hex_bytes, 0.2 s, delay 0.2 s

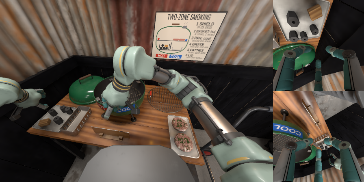R -113 313 245, -42 91 7, -85 -37 -37, 35, tips 0 -26 147, 22 13 147, -22 13 147. L -558 390 363, -36 78 51, -87 -8 -50, 47, tips 0 32 147, 27 -16 147, -27 -16 147. Base. Head 0 40. Camera 566, 0 65 76, 100 0 0

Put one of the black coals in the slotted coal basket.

84A78894F800800800C0680080080080080080080080080083F8479AC8EB8C795DAAE800800800800800800800800800800800800800800
